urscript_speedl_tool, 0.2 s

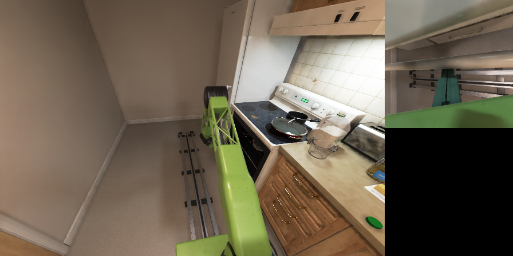R 217 905 963, 41 80 43, 32 31 -89, 0. Base. Head -9 35. Camera 1566, 0 58 81, 100 0 0

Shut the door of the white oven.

speedl(in_tool([0.207, -0.006, -0.017, -0.02, -0.03, 0.01]), a=5)
rq_move(255)
set_base([0.000, 0.000, 0.00])
set_head([0.00, 0.00])
